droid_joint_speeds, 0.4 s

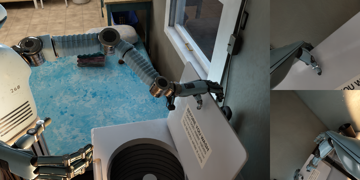R joints 47 38 8 113 -116 70 -91, 551 -97 1631, 3 99 -10, 100 -3 -6, 108, tips 16 23 126, 25 155 127, 7 155 127, -11 156 122, -28 156 103. L joints 73 68 -95 67 -164 49 -71, 688 545 1321, 31 28 -91, -67 -61 -42, 78, tips 16 -42 127, 25 -136 128, 6 -136 127, -11 -137 122, -28 -140 106. Torso joints 719. Camera 889 -313 2068, -44 64 -64, 82 57 0

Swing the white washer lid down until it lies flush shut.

[0.01, 0.01, 0.00, 0.00, 0.01, 0.01, 0.00, 0.00, 0.000, 0.000, 0.000, 0.000, 0.000, 0.000, 0.000, 0.000, 0.000, 0.000, 0.000, 0.000, 0.000, 0.000, 0.000, 0.20, 0.10, -0.29, 0.36, 0.00, 0.25, 0.22, 0.50, 0.000, -0.032, 0.000, 0.000, 0.032, 0.000, 0.000, 0.031, 0.000, 0.000, 0.030, 0.000, 0.000, 0.033, 0.000, -0.005]
